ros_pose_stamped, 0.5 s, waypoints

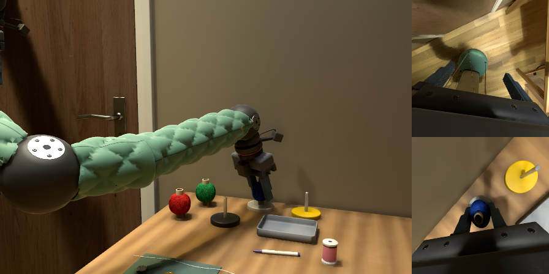R 992 -466 41, 35 0 -94, 0 -100 0, 38. L 443 -32 338, 0 0 -100, 0 -100 0, 110. Camera 315 -1173 362, 57 81 -17, 82 -58 0
right_pose: {position: {x: 0.9919, y: -0.4661, z: 0.0406}, orientation: {x: 0.984, y: 0.000, z: 0.177, w: 0.001}}
right_gripper: {position: 0.0383}
left_pose: {position: {x: 0.4435, y: -0.0324, z: 0.3384}, orientation: {x: -1.000, y: 0.001, z: 0.002, w: 0.001}}
left_gripper: {position: 0.1100}

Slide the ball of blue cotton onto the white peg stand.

right_pose: {position: {x: 0.9917, y: -0.4661, z: 0.0402}, orientation: {x: 0.985, y: 0.000, z: 0.175, w: -0.001}}
right_gripper: {position: 0.0753}
left_pose: {position: {x: 0.4432, y: -0.0323, z: 0.3385}, orientation: {x: -1.000, y: 0.001, z: 0.001, w: 0.000}}
